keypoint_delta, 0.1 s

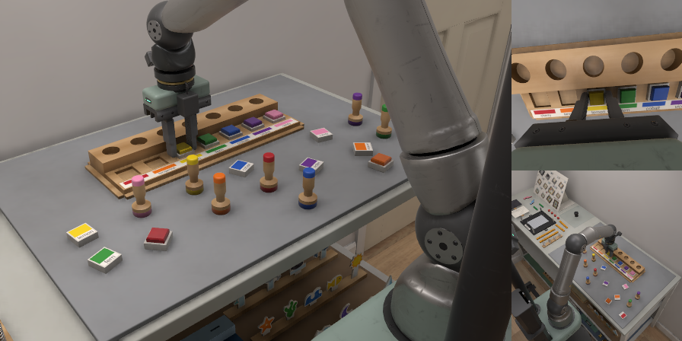R -142 474 887, 0 100 0, 77 0 63, 32. Camera 1371, -1 51 86, 100 1 0

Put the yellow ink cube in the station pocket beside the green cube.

R500501500508499507492499494
